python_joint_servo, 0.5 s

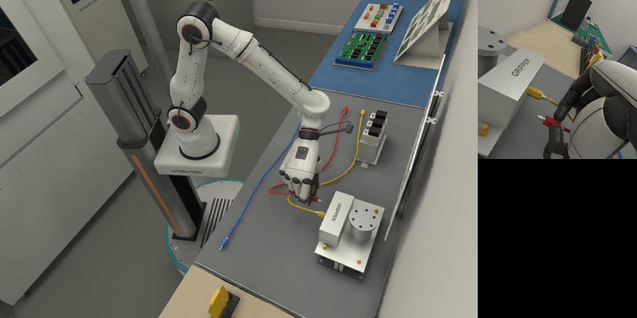R joints 6 16 119 -80 76 121, 511 -246 79, 10 -26 -96, -33 -92 22, 0, tips 24 51 155, 26 79 157, 10 64 89, -15 61 80, -32 60 72. Torso joints 495. Base. Camera 544 -840 977, -25 62 -74, 97 19 -16
arm.servo_j([0.111, 0.286, 2.082, -1.399, 1.331, 2.114])
arm.gripper.move(0.000)
arm.move_thumb(0.024, 0.051, 0.155)
arm.move_index(0.026, 0.079, 0.157)
arm.move_middle(0.010, 0.064, 0.089)
arm.move_ring(-0.015, 0.061, 0.080)
arm.move_little(-0.032, 0.060, 0.072)
torso.move(0.495)
base.move(0.000, 0.000, 0.000)

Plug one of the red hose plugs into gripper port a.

arm.servo_j([0.124, 0.369, 1.952, -1.390, 1.375, 2.033])
arm.move_thumb(0.026, 0.062, 0.150)
arm.move_index(0.028, 0.067, 0.151)
arm.move_middle(0.010, 0.064, 0.090)
arm.move_ring(-0.015, 0.062, 0.080)
arm.move_little(-0.031, 0.059, 0.072)
